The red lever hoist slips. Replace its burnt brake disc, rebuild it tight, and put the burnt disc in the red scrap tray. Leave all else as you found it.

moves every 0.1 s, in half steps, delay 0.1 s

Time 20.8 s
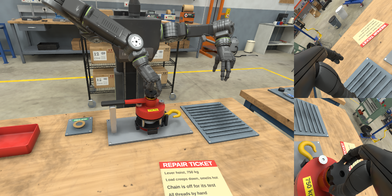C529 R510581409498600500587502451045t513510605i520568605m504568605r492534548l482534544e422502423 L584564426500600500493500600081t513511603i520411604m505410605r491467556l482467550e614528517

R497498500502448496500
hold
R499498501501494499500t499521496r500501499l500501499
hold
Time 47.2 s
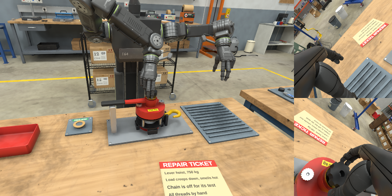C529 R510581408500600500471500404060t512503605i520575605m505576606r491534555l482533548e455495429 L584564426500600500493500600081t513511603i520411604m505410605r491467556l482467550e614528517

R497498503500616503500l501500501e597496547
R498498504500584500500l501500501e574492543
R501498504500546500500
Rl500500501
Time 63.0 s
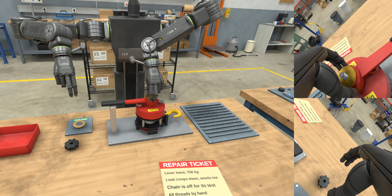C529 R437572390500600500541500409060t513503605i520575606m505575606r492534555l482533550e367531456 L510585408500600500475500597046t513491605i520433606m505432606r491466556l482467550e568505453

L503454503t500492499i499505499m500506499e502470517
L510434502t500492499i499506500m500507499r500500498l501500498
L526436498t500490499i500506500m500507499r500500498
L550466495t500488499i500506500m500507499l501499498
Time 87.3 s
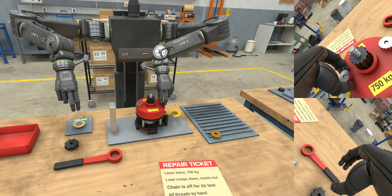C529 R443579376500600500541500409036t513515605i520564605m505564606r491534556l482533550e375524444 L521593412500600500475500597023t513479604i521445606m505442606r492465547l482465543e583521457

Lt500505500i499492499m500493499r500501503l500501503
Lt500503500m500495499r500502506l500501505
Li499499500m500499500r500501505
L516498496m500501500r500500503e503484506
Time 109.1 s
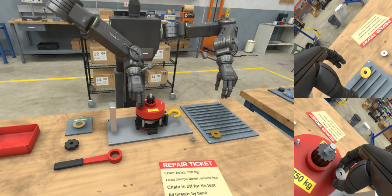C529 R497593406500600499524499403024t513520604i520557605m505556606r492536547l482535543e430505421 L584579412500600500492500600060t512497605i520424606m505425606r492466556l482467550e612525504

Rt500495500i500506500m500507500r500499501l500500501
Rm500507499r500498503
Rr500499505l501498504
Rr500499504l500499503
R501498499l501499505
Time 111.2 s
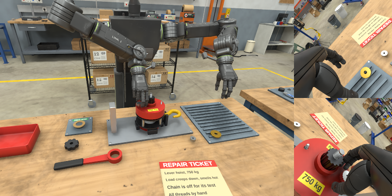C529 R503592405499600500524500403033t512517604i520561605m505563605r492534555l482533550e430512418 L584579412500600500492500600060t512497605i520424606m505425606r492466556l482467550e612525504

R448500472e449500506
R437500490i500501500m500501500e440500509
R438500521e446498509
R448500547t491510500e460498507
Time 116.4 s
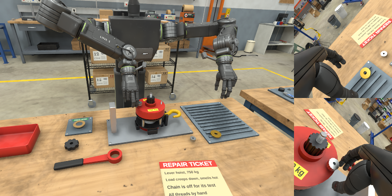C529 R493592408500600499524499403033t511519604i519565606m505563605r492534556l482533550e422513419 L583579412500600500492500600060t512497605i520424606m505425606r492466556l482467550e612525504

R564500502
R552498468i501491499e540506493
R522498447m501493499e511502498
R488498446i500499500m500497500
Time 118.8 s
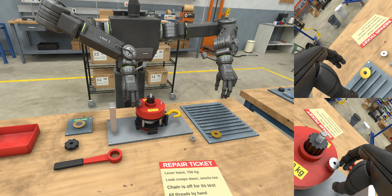C529 R493593408500600499524499403034t511518604i519566606m506563605r492534556l482533550e422513418 L583579412500600500492500600060t512497605i520424606m505425606r492466556l482467550e612525504

R562500500i501492499
R550500466i500491499m500495499
R521500446i500497500m500493499
R486498446i500500501m500498500
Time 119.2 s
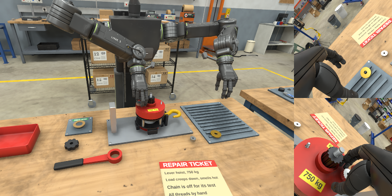C529 R503593407500600500524500403034t513516604i520561605m505563605r492534556l482533550e430514417 L584579412500600500492500600060t512497605i520424606m505425606r492466556l482467550e612525504

R458498463i500501500
R443498479i500501500e446494509
R439498504t494504500
R442500537t491510499
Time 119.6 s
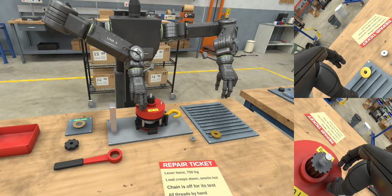C529 R497592401500600500524500403043t517507605i520562605m505562605r492534556l482533550e422513418 L584579412500600500492500600060t512497605i520424606m505425606r492466556l482467550e612525504

R469502558t495510499
R507500558t499503500
R539498543t501500500
R561498526t502498500e566498489
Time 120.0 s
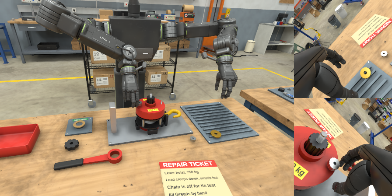C529 R493593408500600499524499403034t511518604i520566606m505562605r492534556l482533550e422514418 L583579412500600500492500600060t512497605i520424606m505425606r492466556l482467550e612525504

R549500507i500492499e550500492
R518498484i499491499e511500498
R489498473i500497500m500493499e483500502
R480498475i500501500m500495499
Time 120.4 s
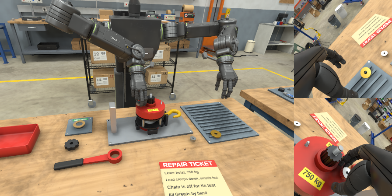C529 R500592408500600500524500403034t512516604i520561605m506564606r492534556l482533550e427513418 L584579412500600500492500600060t512497605i520424606m505425606r492466556l482467550e612525504

Rm500498499
Ri500501500m500501500
hold
hold
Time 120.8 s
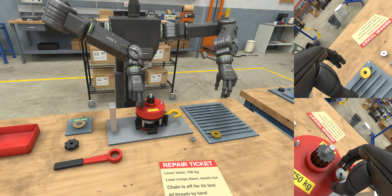C529 R498592405500600500524500403034t512516604i520563605m505562605r492534556l482533550e425513418 L584579412500600500492500600060t512497605i520424606m505425606r492466556l482467550e612525504

Rt500502500i500498500m500498500
Rt500504500i500495500m500495500
Rt500504500
Rt500504500i500495500m500495500
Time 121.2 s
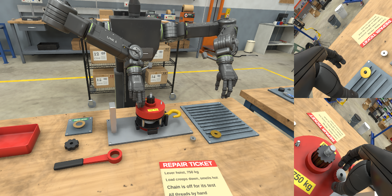C529 R498592406500600500524500403027t512519604i520559605m505559605r492534556l482533550e425513418 L584579412500600500492500600060t512497605i520424606m505425606r492466556l482467550e612525504

Rt500504500i500495500m500495500
Ri500495500m500495500
Rt500504500i500495500m500495500
Rt500499500i500495500m500501500
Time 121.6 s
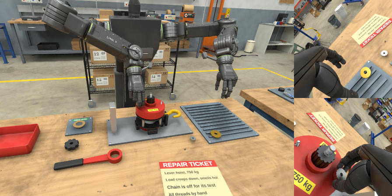C529 R498592406500600500524500403021t512521604i520554605m505555605r492534556l482533550e425513418 L584579412500600500492500600060t512497605i520424606m505425606r492466556l482467550e612525504

Rt500505499i500498499m500498499
Rt501513497i499495498m500494497r500500498l500500499
Rt502519494i498493497m499490496l501500498
Rt502515496i499494498m499493497r500500497
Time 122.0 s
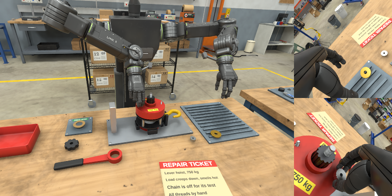C529 R498592406500600500524500403019t512522604i520553605m506554605r492534555l482533549e425513418 L584579412500600500492500600060t512497605i520424606m505425606r492466556l482467550e612525504

R497498503500498500500i499493498m500492497l501501498 L496498501
R499496501500494500500t501514496i499492498r500500498l501500498 L479498500
R499494501500486500500t501515496m500492497r500500498l500500498 L460498501500498500500
R497496500500474500500 L439496499500496500500
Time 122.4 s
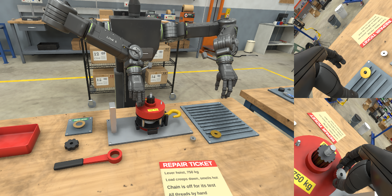C529 R498592406500600500527500404018t513523604i520553605m506554605r492534552l483533546e425513418 L582579412500600500492500600060t512497605i520424606m505425606r492466556l482467550e612525503

R496496501500464500500t501516495m499491497r500500498l500500498 L426496499500494500500
R496498501499456499500r500500498 L417496498500494500500e484478450
R496496501499454499500t501517495i498492497r500500498l500501498 L409498499500494500500e479476441
R499496501499452499500t501518495i498491497r500501498 L407498498500494500500e475474437
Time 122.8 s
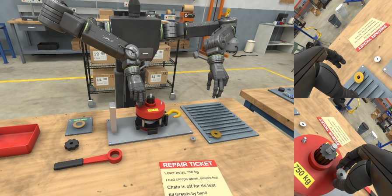C529 R498592406500600500545500411018t513523604i520553605m505554605r492533550l482533545e419513419 L571579411500600500489500599060t512497605i520424606m505425606r492466556l482467550e610522496

R499496501500452500500t501520494i498490497m500490496 L405498500500494500500e471476432
R499496501500454500500t501520493l500501499 L407498498500494500500e466478430
R499492501501458499500i499490496r499501499e473498509 L407496498500494500500e462478429
R499472501501470499500e471496510 L405496497500494500500e458480427
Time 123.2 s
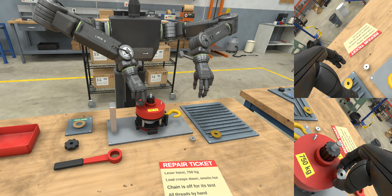C529 R498592406500600499567500426018t513523604i519553605m505554605r492534548l482534543e414512421 L556579411500600500485500599060t512497605i520424606m505425606r492466556l482467550e605518484

R494450500 L404496498e451480426
R480438502500498500500 L404498498499494501500
R462442502500506500500 L407498498499494501500
R433466501500514500500 L407498498499494501500e435480429
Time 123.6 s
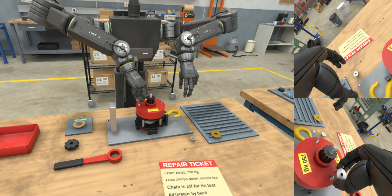C529 R496584405500600500574500433018t512523604i520552605m505554605r491535547l482535543e409509424 L540578410500600500482500598060t512497605i520424606m505425606r492466556l482467550e596515472

R410490496500520500500e412520534 L407496498500494500500e425464433
R388510493500524500500e393550540 L407498498500494500500e417456438
R379518494500526500500e383572550 L409500499500494500500e411452443
R374520496500528500500e387572563 L415502499500494500500e415462451
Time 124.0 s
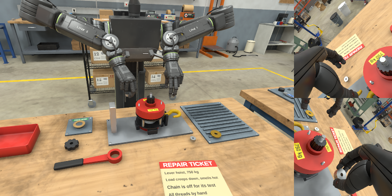C529 R482582404501600500566499425018t512523604i520552605m505554605r491535547l482535543e392514431 L525578409500600500479500598060t512497605i520424606m505425606r492466556l482467550e583508462

R381522497501526501500e396570570 L424508499e417468456
R398526498501524501500e418564564 L439522501500496500500e427480464
R418536499500518503500 L456538502e441496467
R435560497500516503500 L474548502
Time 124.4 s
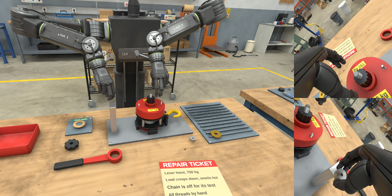C529 R463586404501600500555499416018t512523604i520552605m505554605r491535547l482535543e377526442 L512580409501600500476500597060t512497605i520424606m505425606r492466556l482467550e570504455

R449586498499512501500e472556526 L487550501
R467610500 L496546501
R482620501 L499540501
R494618503 L500532503
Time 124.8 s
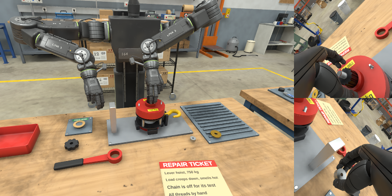C529 R454601403501600500549499413018t512523604i520552605m505554605r491535547l482535543e374534444 L510589409501600500476500597060t512497605i520424606m505425606r492466556l482467550e567508451

R498610504 L503524503
R501590504500500500500 L503514503
R501570504
R503546503e515516484
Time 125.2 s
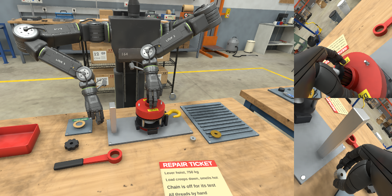C529 R454618403500600500549500413018t512523604i520552605m505554605r491535547l482535543e377541441 L510593409500600500476500597060t512497605i520424606m505425606r492466556l482467550e567511450

R501530501e510508488
R501516501
hold
hold
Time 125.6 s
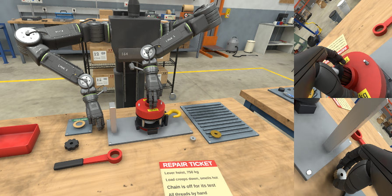C529 R454624403501600500549500413018t512523604i520552605m505554605r491535547l482535543e378542439 L509593409501600500476500597060t512497605i520424606m505425606r492466556l482467550e567511450

hold
Rt503520493i498491497m500489495r500501499
hold
R503498503 L503500503
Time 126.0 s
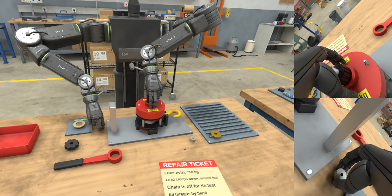C529 R454624403501600500549499413018t513523604i520552605m506554605r491536547l482535543e378542439 L509593409500600500476500597060t512497605i520424606m505425606r492466556l482467550e567511450

hold
R504498502
L503498503
hold
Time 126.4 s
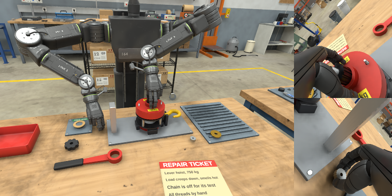C529 R454624403501600500549499413018t513523604i520553605m506554605r491536547l482535543e379542439 L510593409500600500476500597060t512497605i520424606m505425606r492466556l482467550e567511450

hold
hold
Rt501510497i499495499m499495498 Lt500497500i500503500m500505500
Rt500499500i500499500m500499500
Ri500501500m500501500 L501500501m500505500
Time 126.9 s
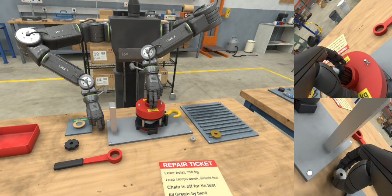C529 R454624403501600500549499413019t513522604i520553605m505554605r491536547l482535543e379542439 L510593409500600500476500597056t512495605i520426606m505428606r492466556l482467550e567511450

Rt500499500i500502500m501502500 Lt500497500i500503500m500505500
R501498504t500499500i500503500m500503500 Lt500497500m500505500
Rt500498500i500503500m500503500 Li500503500m500505500
Rt500492500i500509500m500509500r500500502l500500502 Lt500497500i500503500m500500499
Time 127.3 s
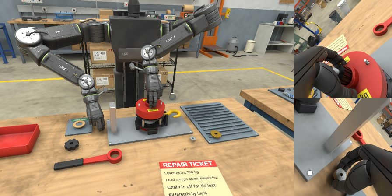C529 R454624403501600500549499413024t513520604i520556605m506557605r491536547l482535543e379542439 L510593409500600500476500597049t512492605i520429606m505433606r492466556l482467550e567511450

Rt500491500i500511500m500511500r500499503l500499503 Lt500497500i500503500
Rr500498506l500498505 Lt500497500i500504500m500499500
Ri500505500r500500504 Lt500496499i500505499
Rr500500502l500500502
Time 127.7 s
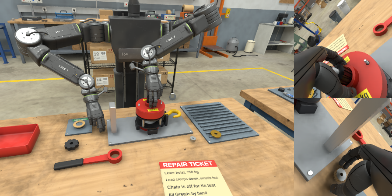C529 R454624403501600500549499413043t513511604i520567605m506568605r491534552l482533547e378542439 L510593409500600500476500597045t512490605i520433606m505431605r492466556l482467550e567511450

Rr500500502l501500501 Li500502500m500502500
R501498501l501500501 Lt501489499i499506499m500506498r500500498l500500499
Rl501500502 Lt502480497i499510498m500510497l501500498
R501488501500504500500r500500502 L503486503t502479497i499511499r500500497
R501468501500508500500l500500501 L503466503t501478496i499512498m500511498l501499498
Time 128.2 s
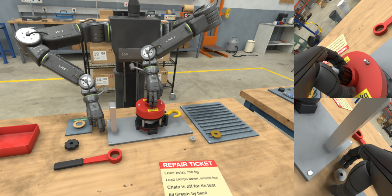C529 R454624403501600500549500413044t513511604i520567605m506568605r492534554l482533550e378542439 L510593409501600500476500597042t513488604i520434605m505433605r492467554l482467548e567511450

R499440501500510500500 L503444503r500500498l501500498e505464517
R494418497 L501428504r500500498l500500498e505456523
R485402489 L501420504r500500498l500500498e509452527
R474394480500502500500 L500416503e509456527
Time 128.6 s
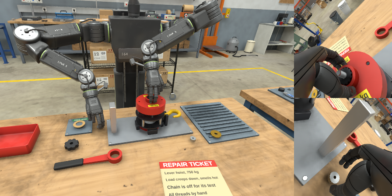C529 R454614402501600500545499411044t513511604i520567605m506568605r492534555l482533550e375538442 L510584409500600500476500597041t512488604i520435605m505434605r492467551l482467546e568504454

R463390471500504500500 L500416503r500500498l500500498e509458527
R458390465 L500414503e506454530
R455394462501504501500 L513422505e504446540
R454396461501504501500 L532434511r500499498l500499499e516450547
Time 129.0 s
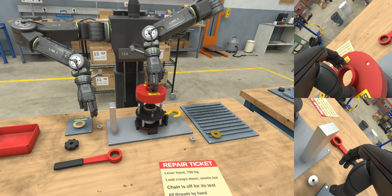C529 R446594396501600500543499410044t513511604i520567605m506568605r492534555l482533550e370533450 L510569409500600500476500597041t512488605i520435605m505434605r492467549l482467544e570496459

R459406467 L559460520e543468553
R467420473499504501500 L589492530e572496556
R481444482 L613524535e596530555
R491468490 L626546537
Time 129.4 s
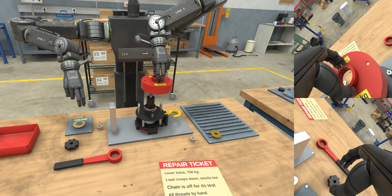C529 R440582392500600500542500409044t513511604i520567605m506568605r492534555l482533550e367531454 L520565412500600500476500597041t512488605i520435605m505434605r492466548l482466543e580494468

L627560539t502478495r500499499l500499499
R499496501 L623568540
R499498501500500500500 L620572540e598588575
L620574540e595604587
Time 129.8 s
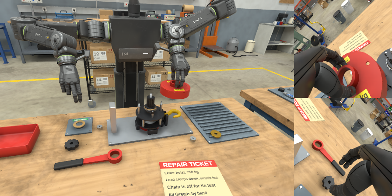C529 R440579390500600500541500409044t513511604i520567605m506568605r492534555l482533550e367531455 L543577418500600500476500597041t512488604i520435605m505434605r492465547l482465542e597505480

L620576540e589618598
L621576538e574618608
L621574538e558608617
L623574540e540592618
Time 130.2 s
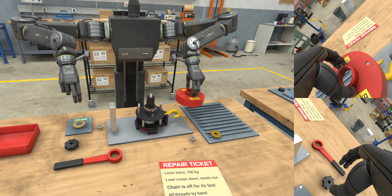C529 R440579390500600500541500409044t513511604i520567605m506568605r492534555l482533550e367531455 L560588423500600500476500597041t512488604i520435605m505434605r492465547l482465542e611524497

L614572537e525572605
L602568535e513558586
R500500503 L577566525
L547566516
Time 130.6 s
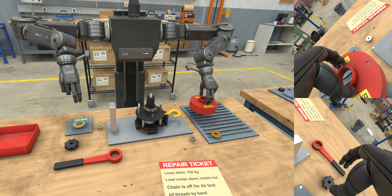C529 R440579390500600500541500409044t513511604i520567605m506568605r492534555l482533550e367531454 L579600429500600500476500597041t512488604i520435605m505434605r492465547l482465542e614535513

L521558508
L507546505
L501528501
L500514503
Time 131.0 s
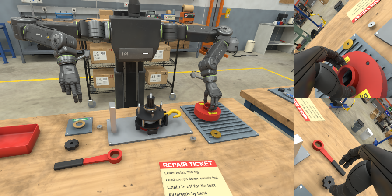C529 R440579390500600500541500409044t513511604i520567605m506568605r492534555l482533550e367531454 L583611430500600500476500597041t512488604i520435605m505434605r492465547l482465542e614538513

hold
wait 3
L499496501
R497498503 L497496500
hold
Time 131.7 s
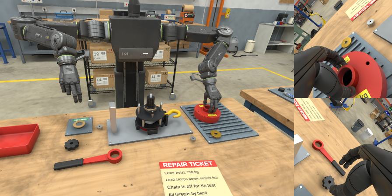C529 R440579391500600500541500409044t513511604i520567605m506568605r492534555l482533550e367531454 L583611430500600500476500597041t512488604i520435605m505434605r492465547l482465542e614538513

L497496500
R499500501
R499500501
hold
Lt503478496r499499500
R503498503500502500500 Lt502483498i498509499m500508498
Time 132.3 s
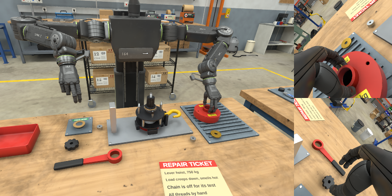C529 R440579390500600500541500409044t513511604i520567605m506568605r492534555l482533550e367531455 L583611430500600500476500597041t512488604i520435605m505434605r492465547l482465542e614538512

R517498506500510500500 L500498503500502500500t501494500i499503500m500503500r500499500
R535496512500520500500 L500498503500504500500t499500500i500499500m500499500r501501500
R557496518500532500500 L500498503500506500500t499501500i501499500m500498500
R573494520500540500500 L499496501500506500500t499501500i500498500m500498500
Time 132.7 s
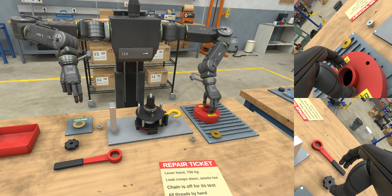C529 R443579391500600500535500406044t513511604i520567605m506568605r492534555l482533550e370529450 L583611430500600500477500597044t513490605i520433605m505433606r492465547l482465542e614538513

R582494522500546500500e575454413 L499482501t500502500i500498500m500498500
R587494524499548499500e589444411 L499464501t500505500i500495500m500495500r500500501l500500501
R587494524499548499500e603430414 L500434500500504500500t500507500i500492500m500493500r499501503l500501503
R585492525499548499500e618420422 L499410499500508500500t500505500r499499504l501503504
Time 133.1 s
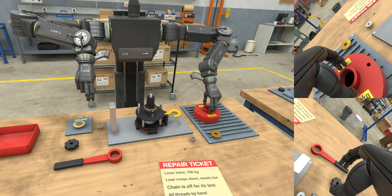C529 R456579395500600500510500400044t513511604i520567605m506568605r492534555l482533550e383520436 L583608430500600500479500598052t512493605i520430605m505429606r492465547l482465543e614537515

R584492524500548500500e632416431 L499388493500512500500r500501505l500501504
R584494524500548500500e647412445 L498380491500512500500l500500502
R584494524500548500500e656412461 L496376490500514500500r500500502l500500501
R584494524500548500500e661414478 L496378490499514501500r500500503l501501503
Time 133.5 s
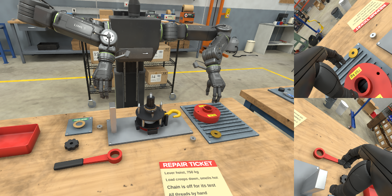C529 R470578398500600500482500402044t513511604i520567605m506568605r492534555l482533550e406506426 L583590429501600500485500599060t512497605i520424605m505425606r492466553l482466547e614534518

R582492525500548500500e659426493 L498394491499514501500r500500502l500500501
R584492524500548500500e657440506 L497416494l500500501
R584492524500548500500e649452516 L497448497500506500500r500500501l500500501
R584494524500548500500e645464522
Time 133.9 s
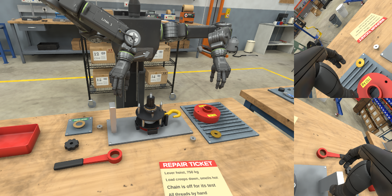C529 R485577402500600500456500410044t513511604i520567605m506568605r492534555l482533550e432495426 L583573427500600500492500600060t512497605i520424605m505424606r492466555l482467548e614531519

R584494524500548500500e639472531
R582494525499548499500e633480539
R581494524499546499500e625488546
R577500522499546499500e618496547
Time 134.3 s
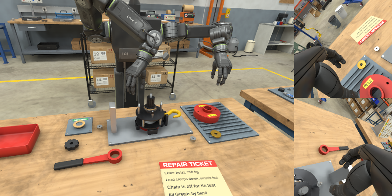C529 R499576406500600500433500426044t513511604i520567605m506568605r492534555l482533550e454491432 L583572427500600500492500600060t512497605i520424605m505424606r492466555l482467550e614531518

R561522517500542500500e603516533
R545546513501536499500e581536515
R524562508501524499500e551548494
R508564503e526550481
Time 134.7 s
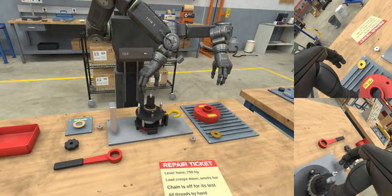C529 R509580408499600500417500444044t513511604i520567605m506568605r492534555l482533550e469495436 L583572427500600500492500600060t512497605i520424605m505424606r492466555l482467550e614531518

R499560501499504499500e512548475
R497556503e507546475
R497544503e505538479
R497532503e503528486
